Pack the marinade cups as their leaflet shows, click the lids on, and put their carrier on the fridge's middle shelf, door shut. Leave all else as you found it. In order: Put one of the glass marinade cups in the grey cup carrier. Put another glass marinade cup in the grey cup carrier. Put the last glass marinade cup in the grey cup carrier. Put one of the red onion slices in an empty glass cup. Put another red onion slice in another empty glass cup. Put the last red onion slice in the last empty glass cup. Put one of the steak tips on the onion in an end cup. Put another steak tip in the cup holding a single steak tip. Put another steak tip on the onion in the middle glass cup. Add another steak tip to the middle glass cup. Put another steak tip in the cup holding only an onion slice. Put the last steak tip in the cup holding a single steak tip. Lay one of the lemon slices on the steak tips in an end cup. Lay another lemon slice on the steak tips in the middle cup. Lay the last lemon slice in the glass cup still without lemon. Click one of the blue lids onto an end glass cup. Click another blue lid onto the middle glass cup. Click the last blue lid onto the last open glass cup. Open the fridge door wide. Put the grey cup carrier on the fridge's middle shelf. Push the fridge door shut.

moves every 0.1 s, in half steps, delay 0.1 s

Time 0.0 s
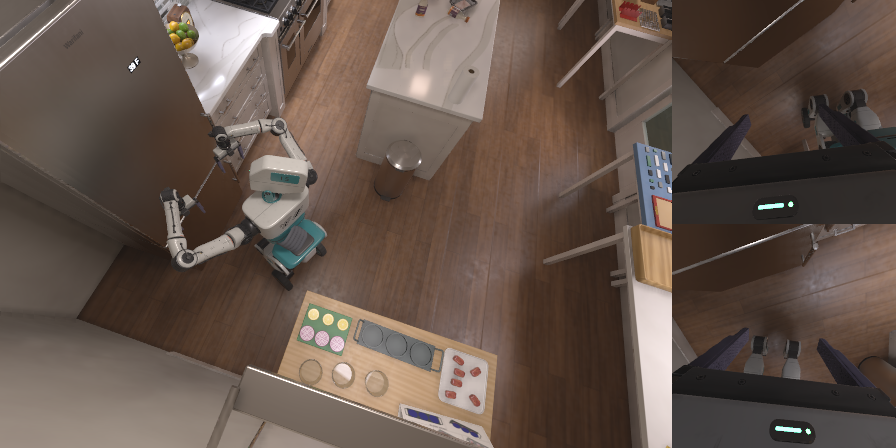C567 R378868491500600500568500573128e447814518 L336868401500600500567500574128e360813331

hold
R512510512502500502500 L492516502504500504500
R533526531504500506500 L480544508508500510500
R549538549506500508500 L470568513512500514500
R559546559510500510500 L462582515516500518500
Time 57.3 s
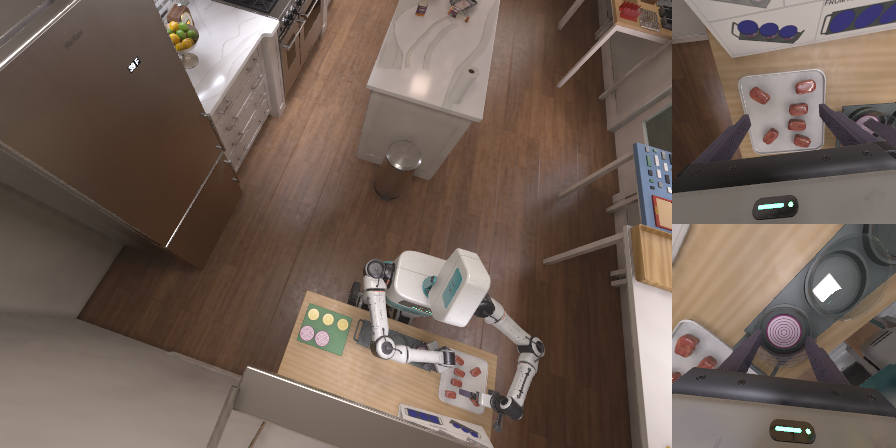C567 R644894232500600500470500595081e571813244 L693877188500600500403500526128e742829242

R466436506
R436448511501502502500
R412470512
R396490517500502500500
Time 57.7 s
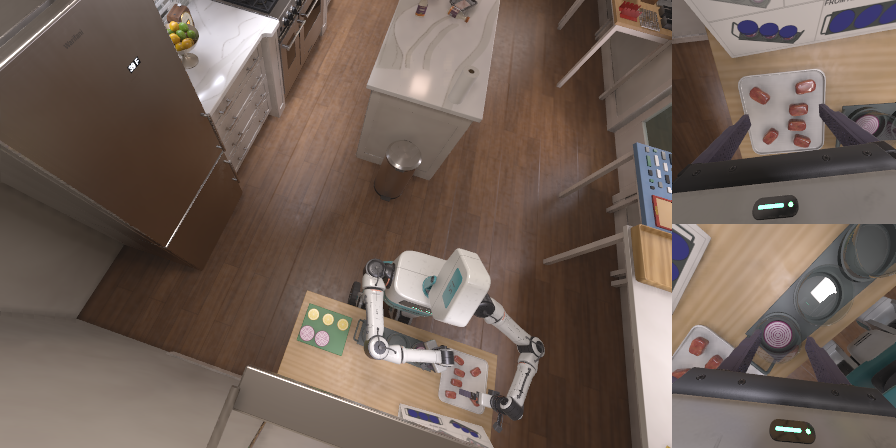C567 R637882233500600500470500595082e563806244 L693877188500600500403500526128e742829242

R391500519500504500500
R390500517502504501500
R390502517502504501500
R390502517e401492547
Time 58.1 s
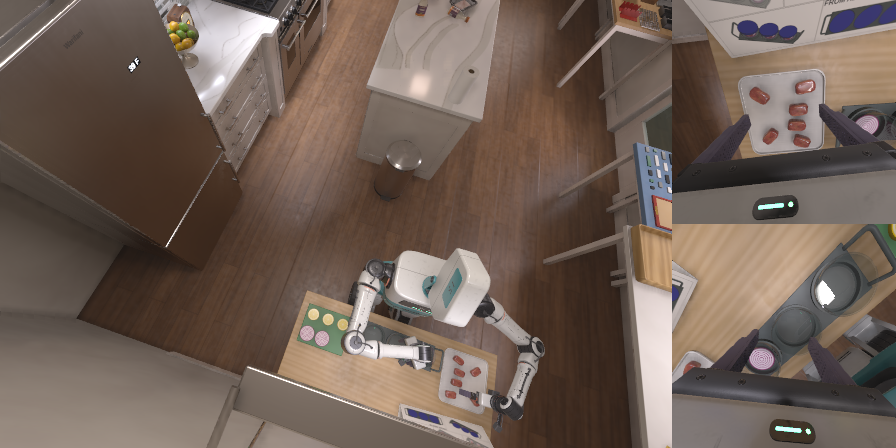C567 R611881237501600499473501596092e540804248 L693877188500600500403500526128e742829242

R390502517501502502500e406490556 Le497506497
R391502519501504502500e410496563
R391500519e413496572
R391500519502504501500
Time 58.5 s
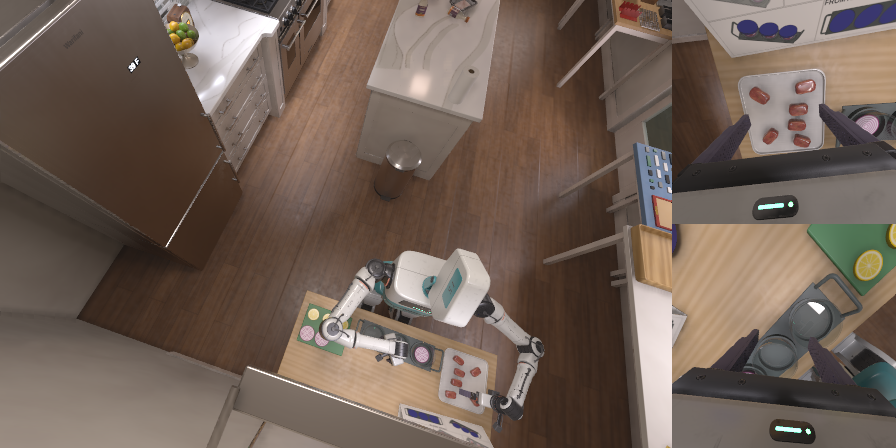C567 R590881241501600499475501597092e518802261 L693877188500600500403500526128e742829242

R390502517
R390500517501504502500
R391500519
R390500517501502502500
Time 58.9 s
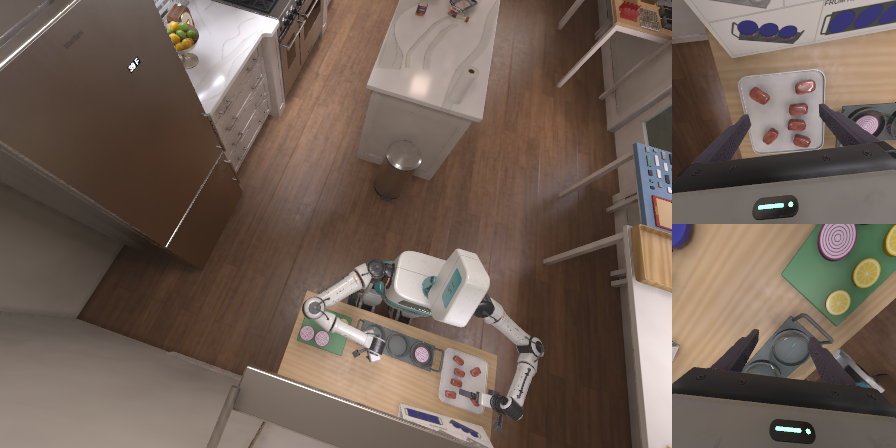C567 R563881245501600499478501597092e500803281 L693877188500600500403500526128e742830242

R390500517501504502500
R390500517e472504594
R392502516501504502500e481502587
R392506516
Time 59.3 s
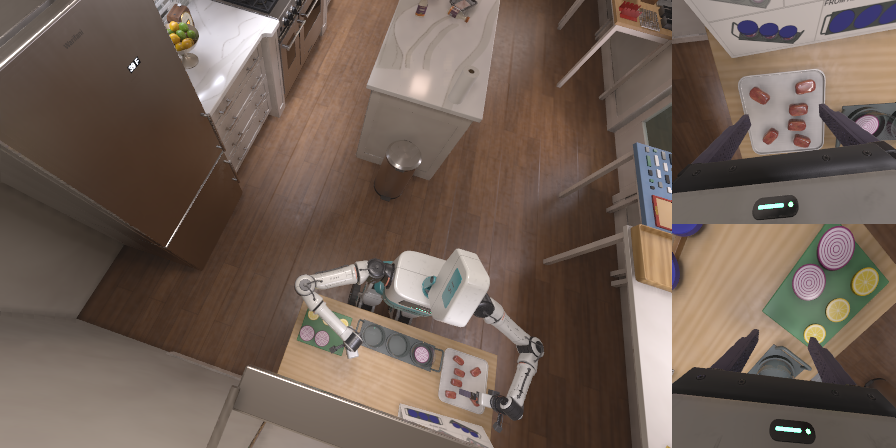C567 R539881249501600499479501598092e491805304 L693877188500600500403500526128e742830242

R396522515501502502500
R406540514501502502500
R430552511501502502500
R454554506
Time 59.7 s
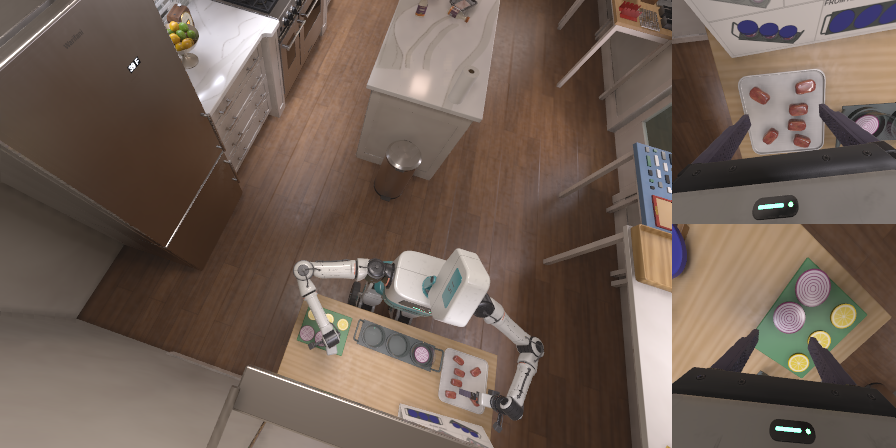C567 R517887252500600500481500598092e489807320 L693877188500600500403500526128e742830242

R476534503
hold
R500500500
hold
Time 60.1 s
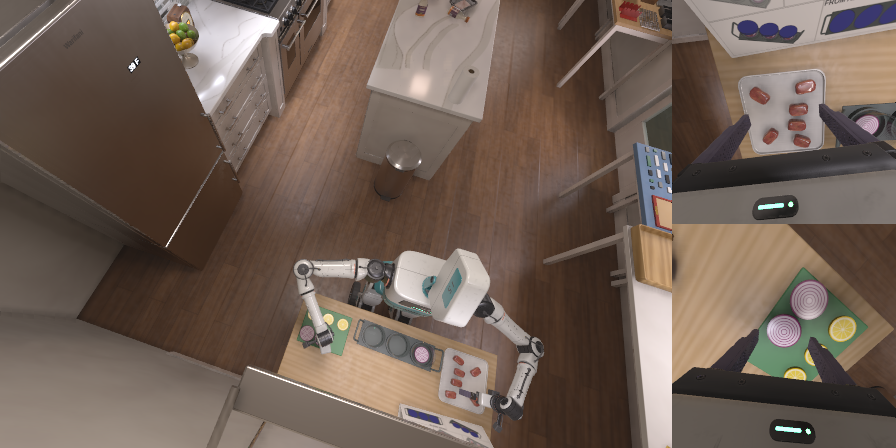C567 R513893253500600500482500598092e489809322 L693877188500600500403500526128e742830242

hold
R502512499500510500500
R502526499500518500500
R500540500502518499500
R499546498500516500500
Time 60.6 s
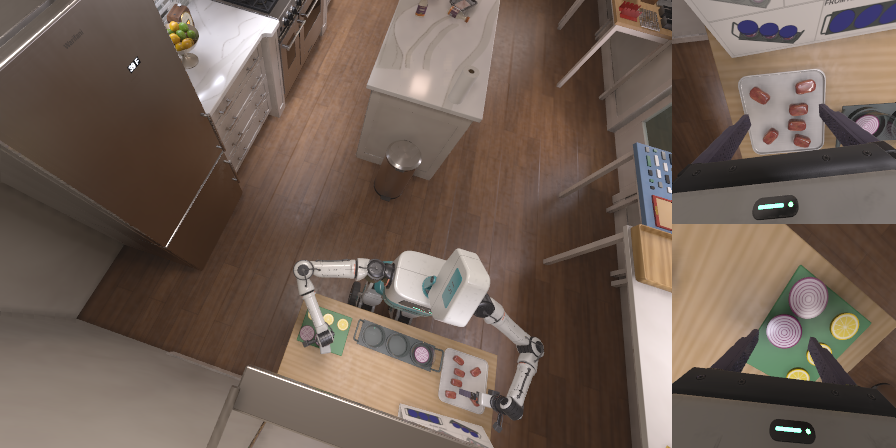C567 R513896253500600500488500599092e489810321 L693877188500600500403500526128e742830242

R500544500
R500536500500502500500
R500520500
hold
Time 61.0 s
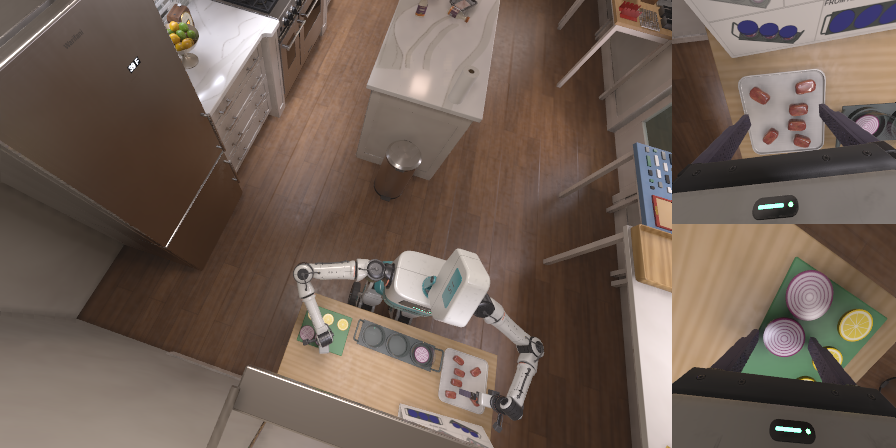C567 R513905253500600500496500600092e489812319 L693877188500600500403500526128e742830242

hold
R500500500500500500480
hold
R500500500
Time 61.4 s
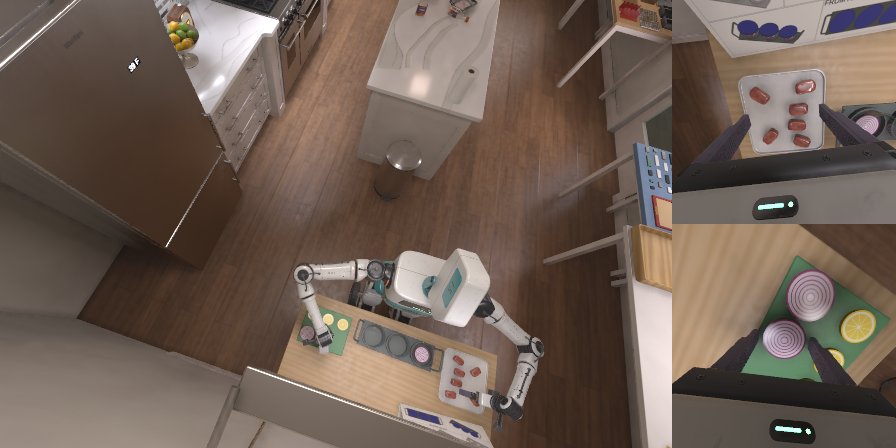C567 R513906253500600500496500600092e489812318 L693877188500600500403500526128e742830242

hold
hold
hold
R500494500
R500472500
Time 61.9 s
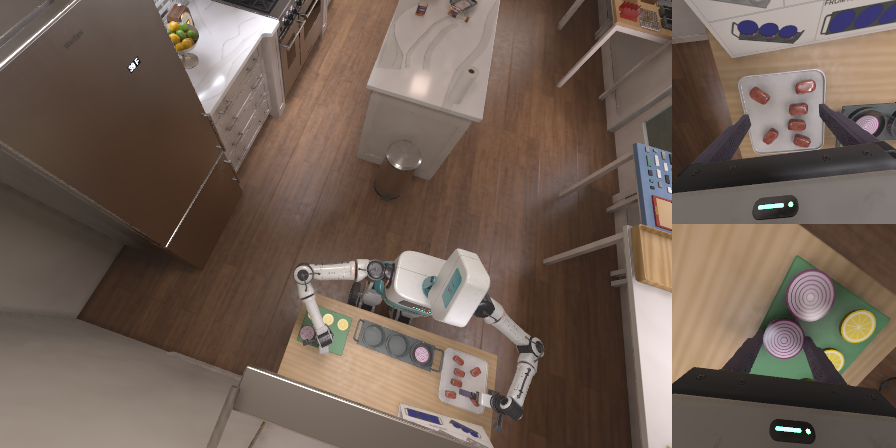C567 R513906253500600501496499600074e489812318 L693877188500600500403500526128e742830242

R504446499
R516430499
R533426498e499478498 Le500502500
R555438494
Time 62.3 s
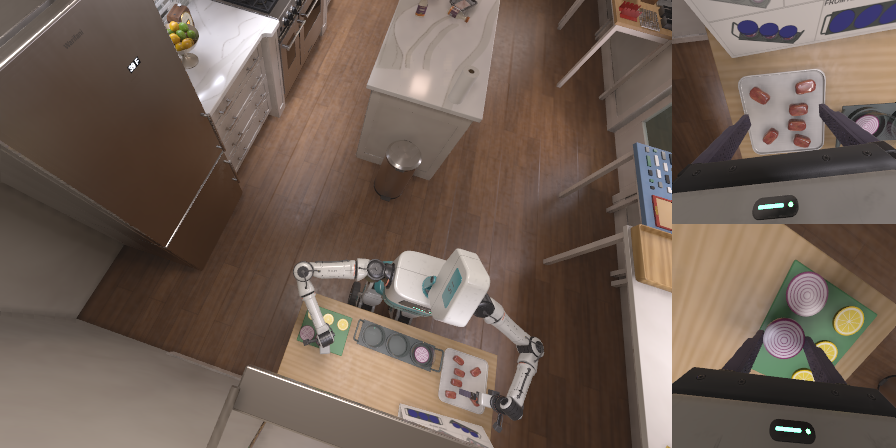C567 R515896252500600500495500600074e489810321 L693877188500600500403500526128e742830242

R577456491
R592478493
R600492491
R604498491
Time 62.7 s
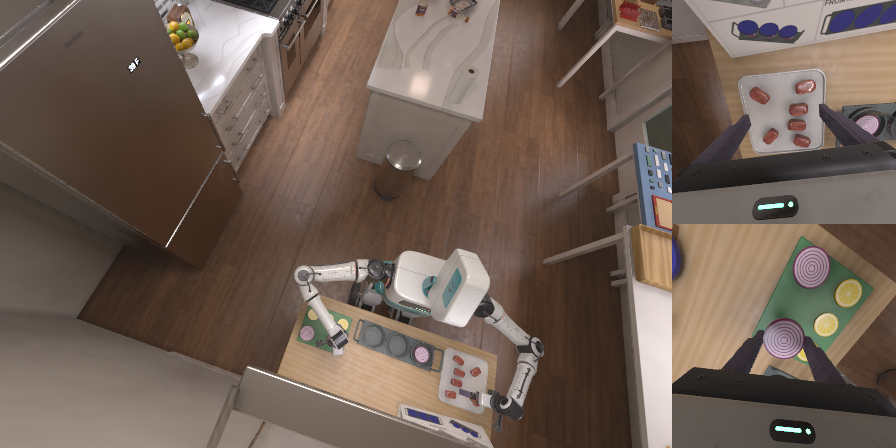C567 R530886251499600500496500600074e489807313 L693877188500600500403500526128e742830242

R604500491e520492414
R602500492e529490410
R601500490e540494404
R604500491
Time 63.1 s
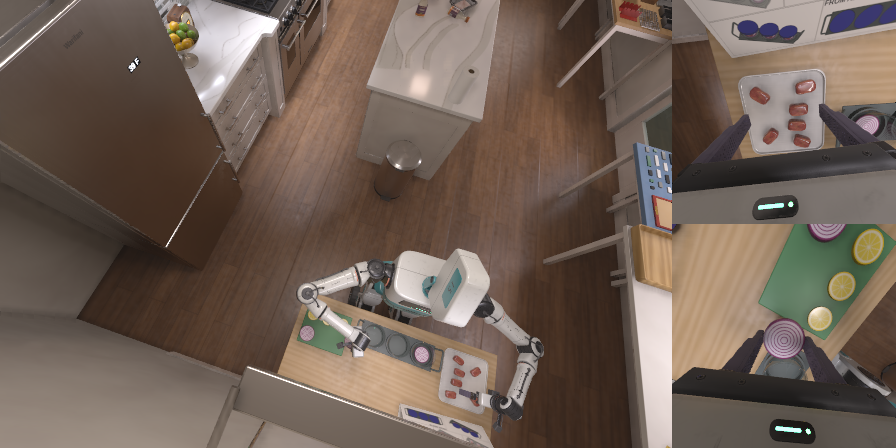C567 R553886249499600500496500600074e494805293 L693877188500600500403500526128e742830242

R604500491
R602500492
R601500490
R601500490
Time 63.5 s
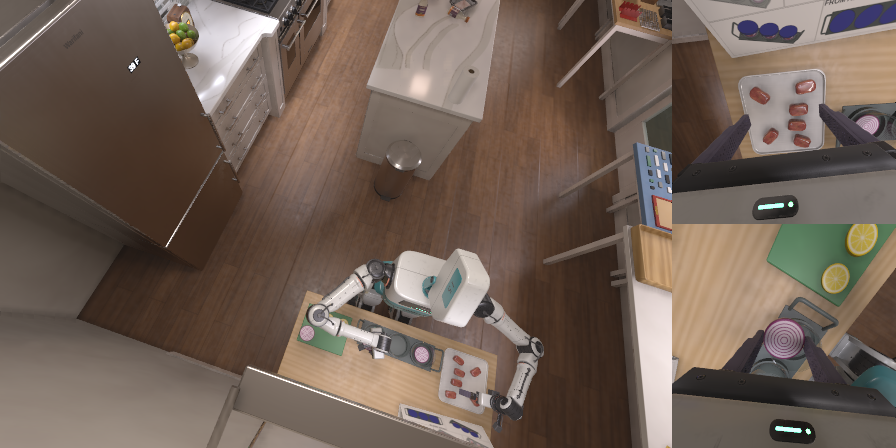C567 R575886247499600501496499600074e506806272 L693877188500600500403500526128e742830242

R602500492e583498429
R604498491
R600498491
R586500493
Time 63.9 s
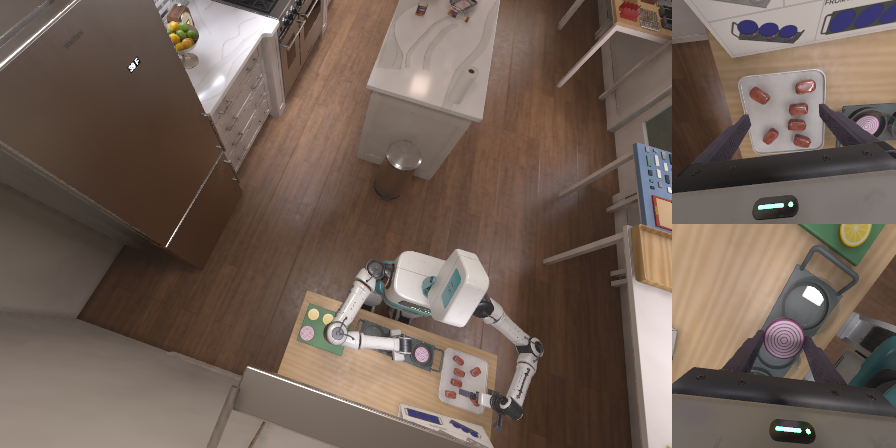C567 R598886245499600501496499600074e525806255 L693877188500600500403500526128e742831242

R567500492
R536500495
R510500499
R500500500
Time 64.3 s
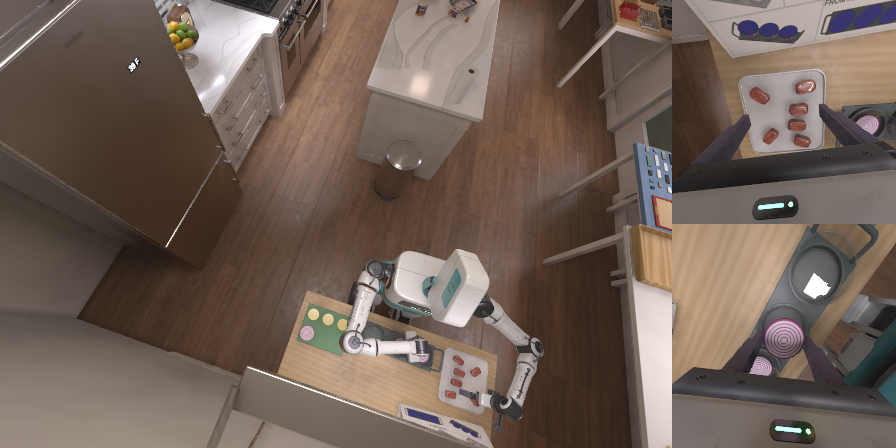C567 R613886244499600501496499600074e539807249 L693877188500600500403500526128e742831242

hold
hold
R499522498
R501542498
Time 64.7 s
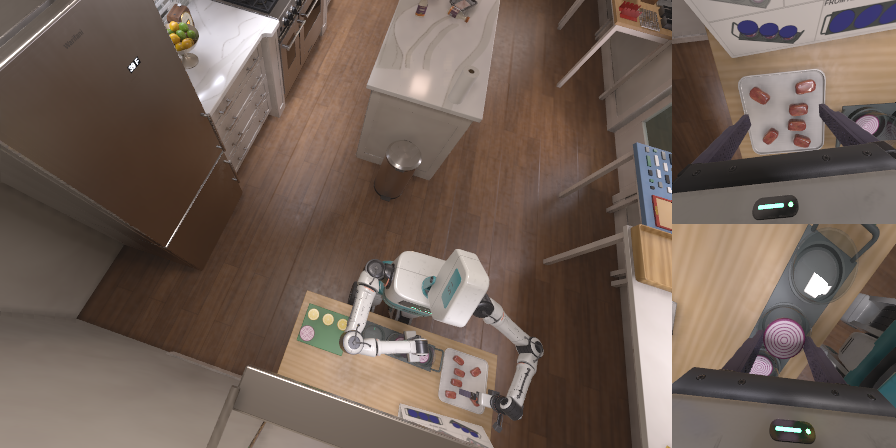C567 R613886244500600500496500600074e538807249 L693877188500600500403500526128e742831242

R502544499
R500532500498500501506
R500516500
R500504500
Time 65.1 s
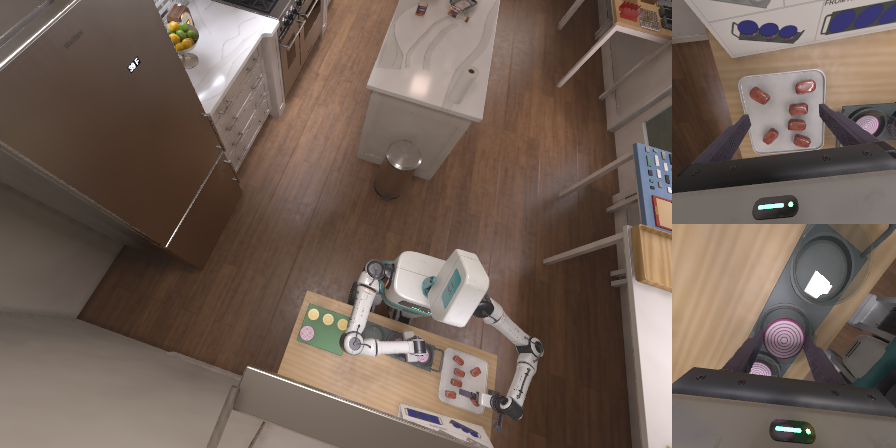C567 R613894244500600500496500600074e539812248 L693877188500600500403500526128e742831242

hold
hold
hold
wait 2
R498470501
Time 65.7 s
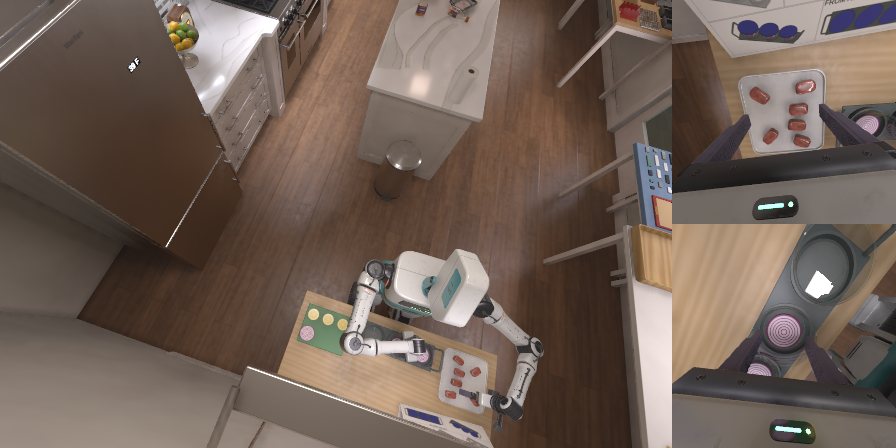C567 R613895244500600500496500600080e539812248 L693877188500600500403500526128e742831242

R492442500502500499512
R468434504
R438448508
R414470512
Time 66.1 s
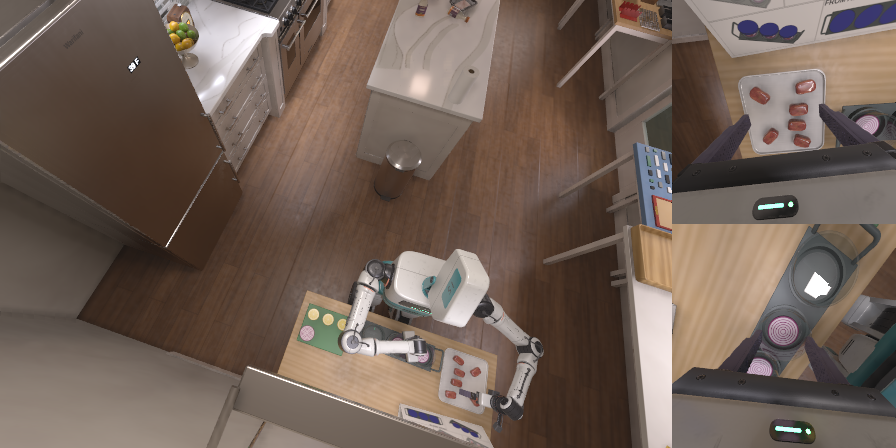C567 R610885244500600500496500600080e535807250 L693877188500600500403500526128e742831242

R398492514
R391500514
R391500514e409494580
R394500516e419492585
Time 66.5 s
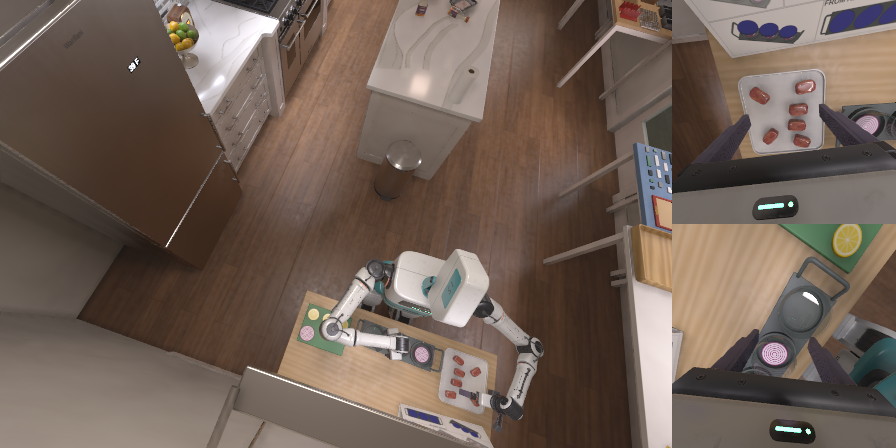C567 R588881247501600500496500600092e515805263 L693877188500600500403500526128e742831242

R394502516e426496594
R393502514
R393500512
R391500514
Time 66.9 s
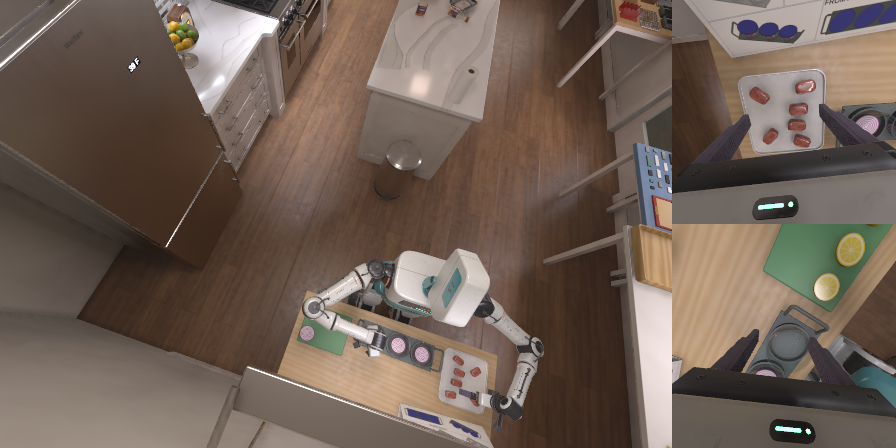C567 R565881250501600500496500600092e498804284 L693877188500600500403500526128e742830242

R391500514
R393500514
R393500514
R391500514
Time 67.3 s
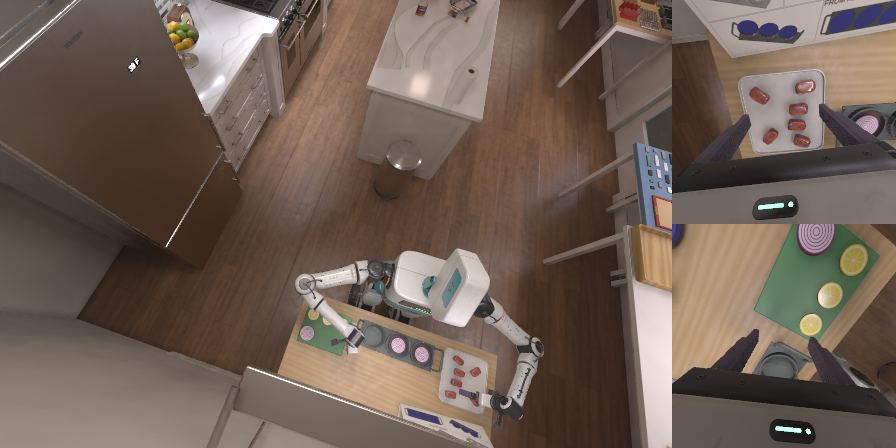C567 R541881253501600500496500600092e490806308 L693877188500600500403500526128e742830242

R393500514
R393502514
R393506514
R399522512
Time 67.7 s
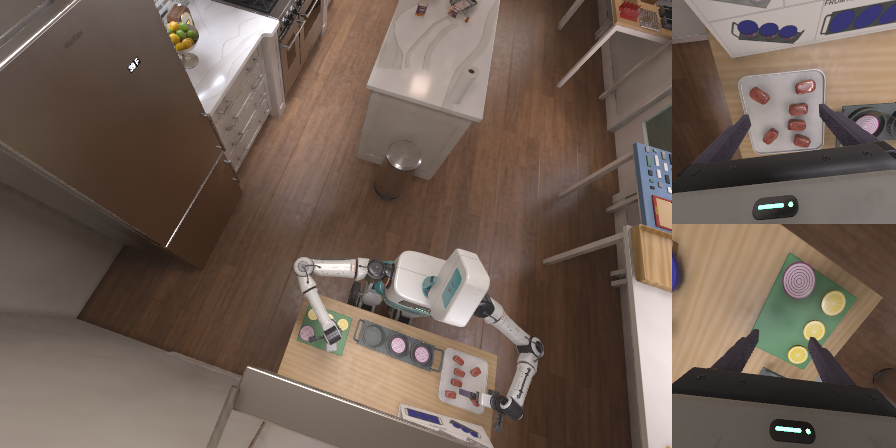C567 R517881256501600501496499600092e489808325 L693877188500600500403500526128e742830242

R409540511
R430552509
R454552506498500501500
R478532503
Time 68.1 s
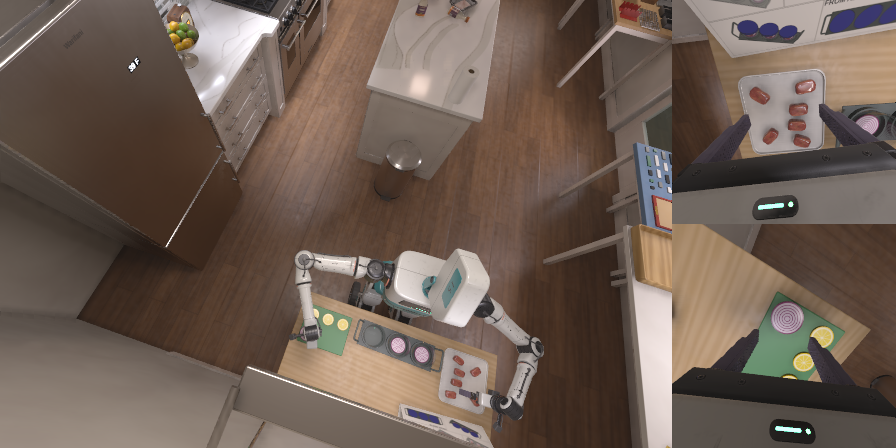C567 R498889259501600501496499600092e489810332 L693877188500600500403500526128e742830242

hold
R500500500
hold
hold
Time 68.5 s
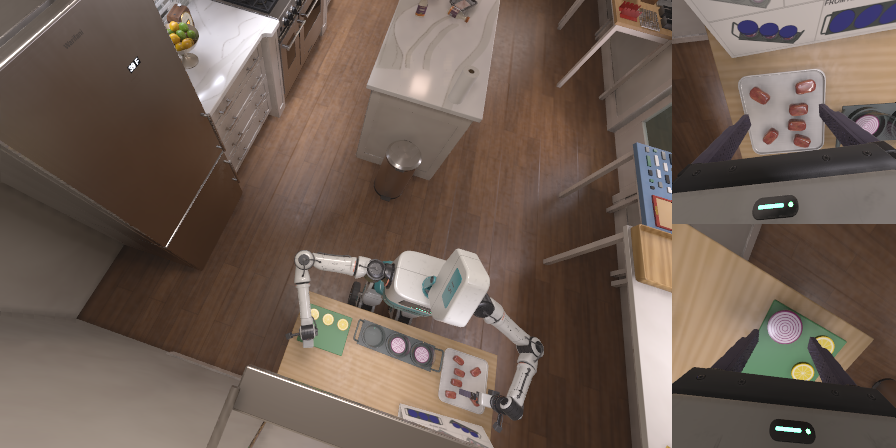C567 R495893259501600500495500600092e489810333 L693877188500600500403500526128e742830242

R496518499
R489536499501500502500
R490544501
R494542500
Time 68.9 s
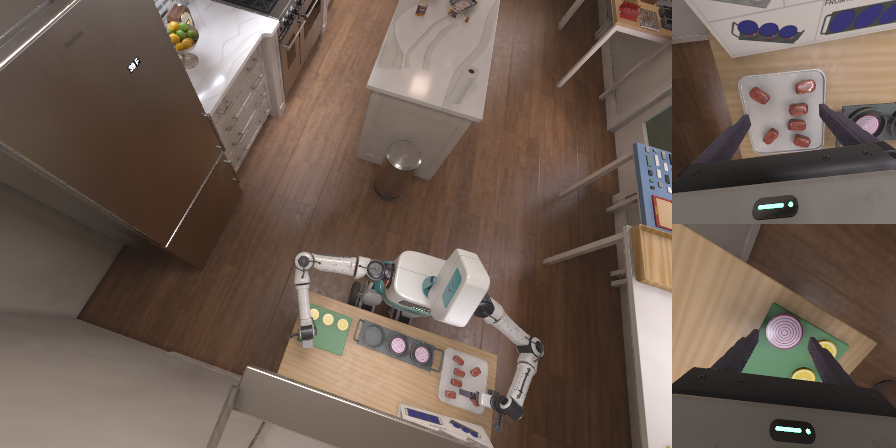C567 R494898259500600500496500600092e489811332 L693877188500600500403500526128e742830242

R498538501e497500489
R500530500e497496489
R499516498
hold
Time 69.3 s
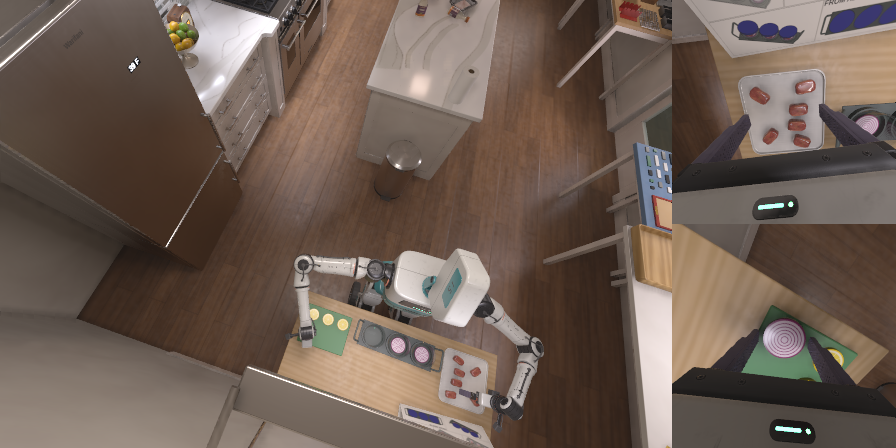C567 R493906259500600501495499600092e489811329 L693877188500600500403500526128e742830242

hold
R500500500500500500481
R500500500
hold
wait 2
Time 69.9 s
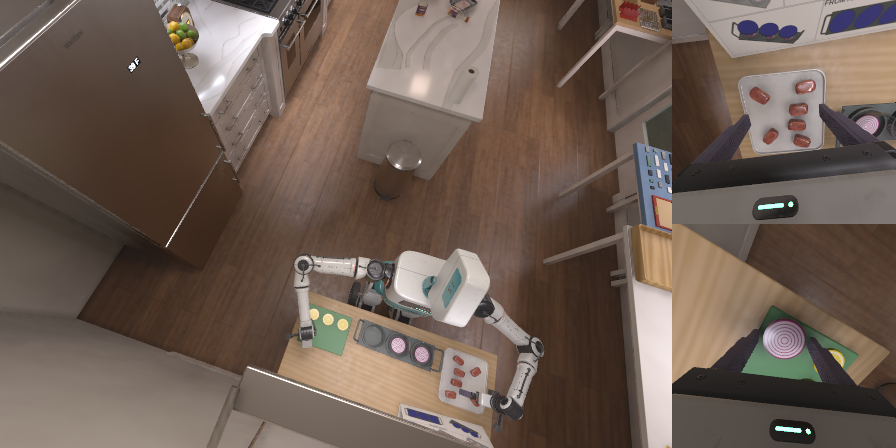C567 R493906259500600500495500600086e489811329 L693877188500600500403500526128e742830242

hold
R500494500
R500472500
R504446499
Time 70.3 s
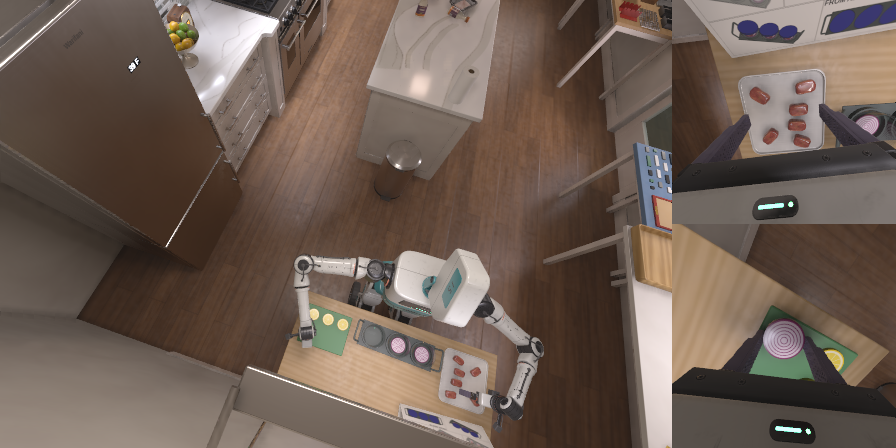C567 R493905259500600501495499600074e489811329 L693877188500600500403500526128e742830242

R516430499
R533428498
R556440498
R575456498
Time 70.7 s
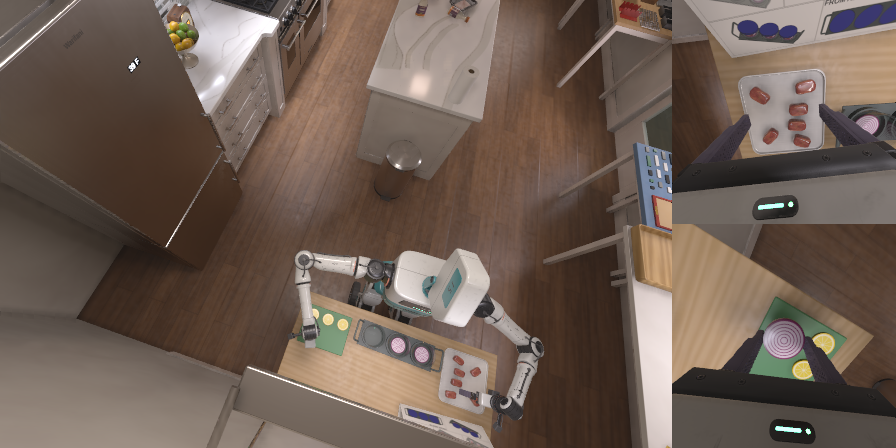C567 R498890259500600500496500600074e489809332 L693877188500600500403500526128e742830242

R591476497
R599490495
R601498496
R601500496
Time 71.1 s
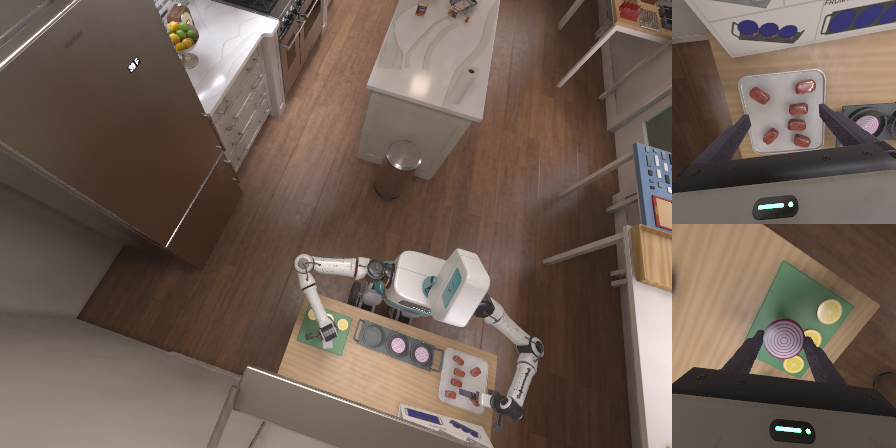C567 R518885258499600500496500600074e489809327 L693877188500600500403500526128e742830242

R603502496e501490433 Le500500500
R603500494
R601500494
R601500496
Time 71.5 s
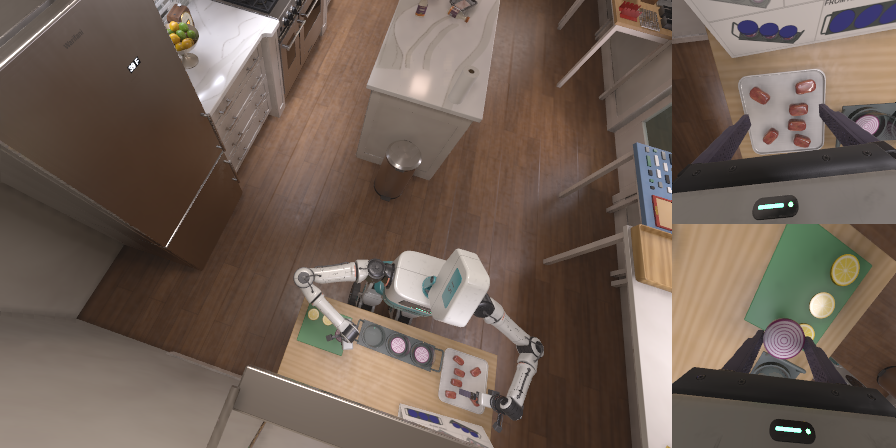C567 R541886257499600500496500600074e489807312 L693877188500600500403500526128e742830242

R603500496
R603500496e539496394
R601500496e548496396
R599500495e557500399
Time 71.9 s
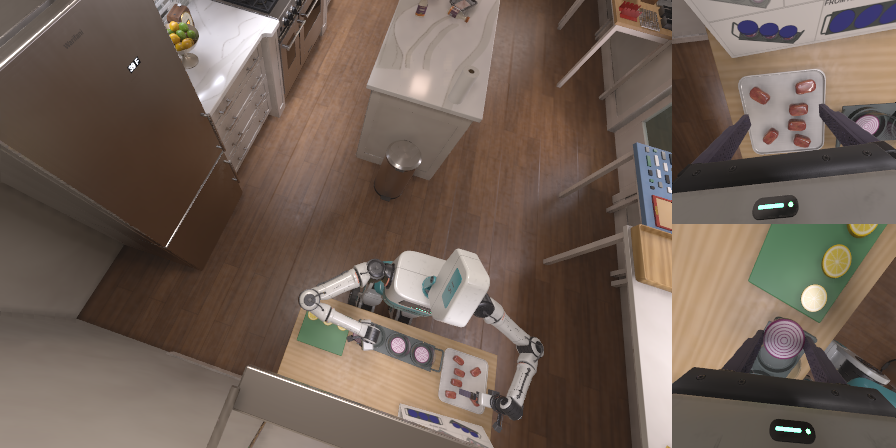C567 R563886256499600500495500600074e495807290 L693877188500600500403500526128e742830242

R585500497e556500416
R566498497e545502440 Le500502500
R537500499
hold
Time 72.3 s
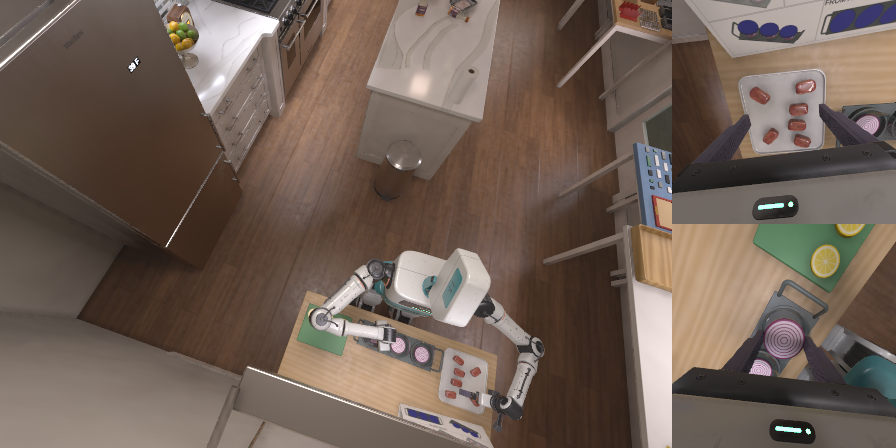C567 R580886256499600500495500600074e507807271 L693877189500600500403500526128e742829242

hold
hold
hold
hold
R500522500
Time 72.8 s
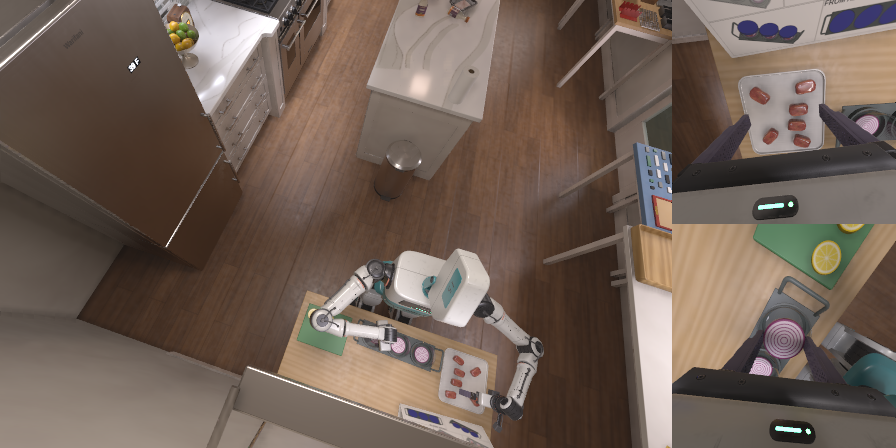C567 R581886255500600500496500600074e508807270 L693877188500600500403500526128e742830242

R500544500
R500544500
R500532500499500498506
R500516500
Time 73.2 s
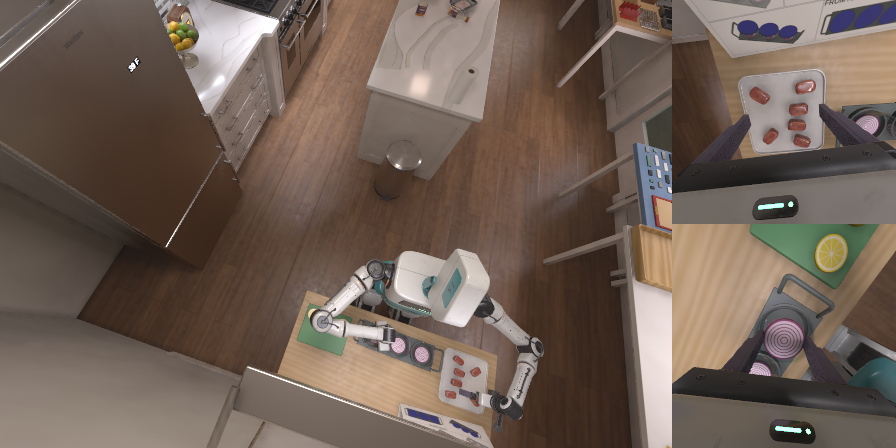C567 R581893255500600501496499600074e508811269 L693877188500600500403500526128e742830242

R500504500
hold
hold
hold
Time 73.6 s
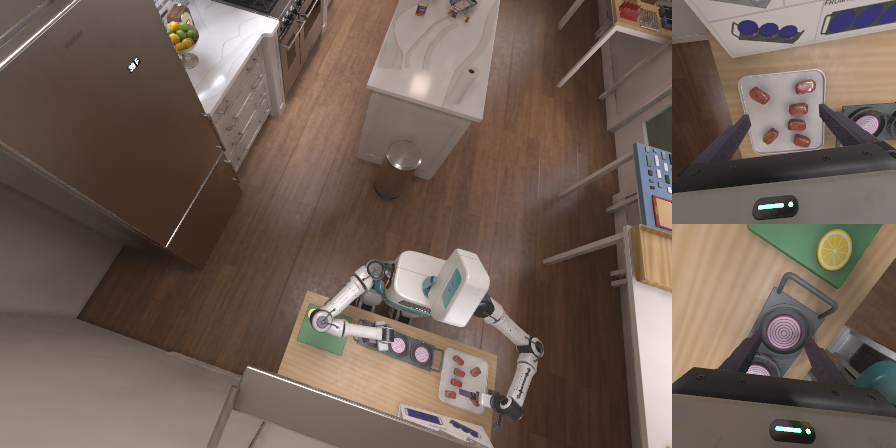C567 R581895255501600500496500600080e508813270 L693877188500600500403500526128e742830242

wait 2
R500472500 L491514513500500500460
R498444499 L483530528500502500460
R484430496 L476544539500502500460
R467432493 L473552542500502500500
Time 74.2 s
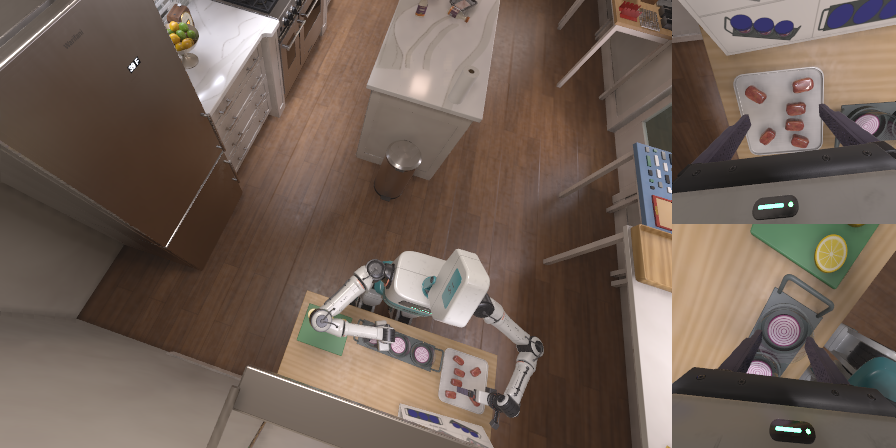C567 R581891255501600500496500600080e507809270 L692879190500600500404500526128e743830243

R440450489501500502500 L477550534
R418470483e453480573 L486540521501502502465
R406488480e450494584 L493522511
R402498480e459500584 L497506503500500500500
